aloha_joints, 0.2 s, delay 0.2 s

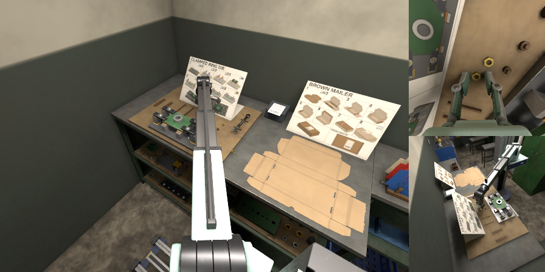R joints 54 88 205 204 0 -88 -79, 559 -703 31, 0 0 -100, -42 91 0, 33. Torso joints 658. Base. Camera 1 102 792, 41 -59 -70, -83 -56 0
[0.943, 1.537, 0.205, 0.204, -0.003, -1.541, -1.377, 0.35, 0.658, 0.000, 0.000, 0.000]

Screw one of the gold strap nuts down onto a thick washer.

[0.943, 1.537, 0.206, 0.204, -0.004, -1.541, -1.378, 0.09, 0.658, 0.000, 0.000, 0.000]
